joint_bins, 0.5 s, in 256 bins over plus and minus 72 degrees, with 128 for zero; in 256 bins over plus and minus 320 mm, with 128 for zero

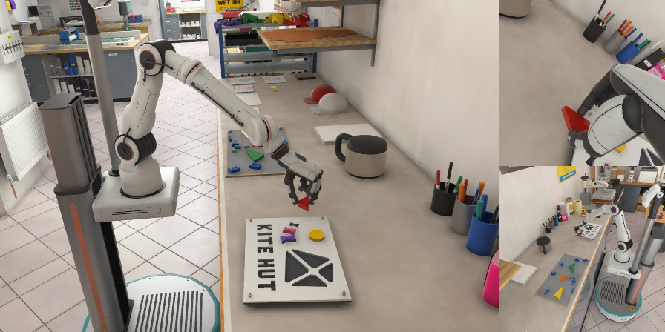R joints 29 18 107 27 26 -53, 639 -245 77, 1 1 -100, 99 -17 1, 18, tips 21 38 177, 21 91 178, 10 64 88, -15 60 80, -31 59 73. Torso joints 530. Base. Camera 378 -1397 764, 6 90 -43, 100 -9 -4

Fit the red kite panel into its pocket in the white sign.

149 148 99 127 146 109 5 128 128 128 128 128 128 128 128 128 128 128 128 128 128 128 128 128 128 128
